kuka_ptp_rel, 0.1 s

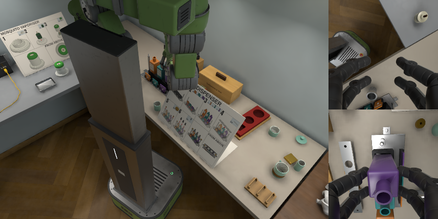R joints -39 -4 38 79 121 147 -4, 398 64 165, 1 1 -100, -96 26 0, 41, tips 18 -28 146, 18 29 146, -18 29 146, -18 -28 146. L joints 72 -46 83 79 111 158 -99, 175 484 243, 0 0 -100, 75 67 0, 39, tips 18 28 147, 18 -28 147, -18 -28 147, -18 27 147. Torso joints 833. Base. Camera -528 -538 1039, 54 38 -75, 57 -82 -1

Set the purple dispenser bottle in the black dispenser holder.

R: PTP_REL {A1 0.00, A2 0.30, A3 -0.80, A4 0.12, A5 0.67, A6 -0.85, A7 0.67}
R: GRIP(26.0)
L: GRIP(40.1)
